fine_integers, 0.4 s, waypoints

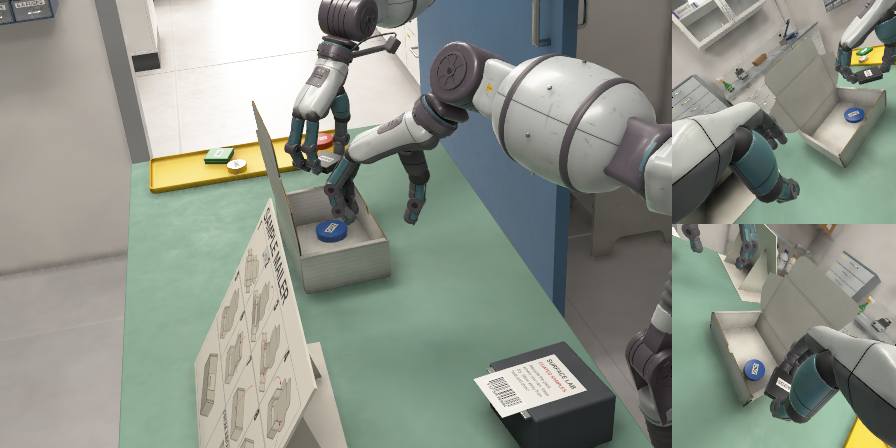R 625 -348 984, 1 0 -100, 87 49 0, 50, tips 21 22 153, 30 92 155, 6 92 155. L 645 -29 1037, 8 -5 -100, -86 50 -9, 68, tips 21 -14 153, 30 -102 155, 6 -102 154. Base. Camera 1037 1036 1675, -25 -83 -50, -94 34 -9
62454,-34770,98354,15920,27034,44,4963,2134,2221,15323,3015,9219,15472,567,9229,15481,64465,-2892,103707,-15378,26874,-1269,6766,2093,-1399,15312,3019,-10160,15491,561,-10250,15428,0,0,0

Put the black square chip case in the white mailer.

65793,-18475,97518,13415,28370,122,3483,2220,3199,15215,3001,8556,15375,572,8892,15417,64448,-2878,103726,-15375,26876,-1285,6799,2104,-1372,15311,3017,-10182,15492,563,-10265,15429,0,-4,-1
